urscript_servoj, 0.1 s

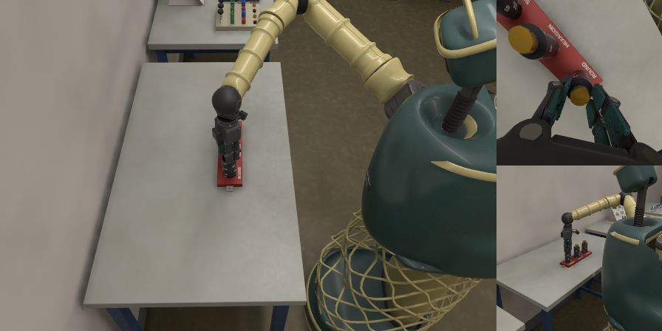R joints 117 42 64 118 -75 -75 -147, 642 -126 127, 0 0 -100, -59 81 0, 38. Torso joints 613. Base. Camera 509 769 1153, 5 -64 -77, -100 -8 1
servoj([2.0438, 0.7414, 1.1202, 2.0524, -1.3147, -1.3100, -2.5733])
rq_move(168)
set_torso([0.613])
set_base([0.000, 0.000, 0.0000])

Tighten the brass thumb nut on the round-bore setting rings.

servoj([2.0430, 0.7427, 1.1204, 2.0549, -1.3209, -1.3077, -2.5974])
set_base([0.000, 0.000, 0.0001])
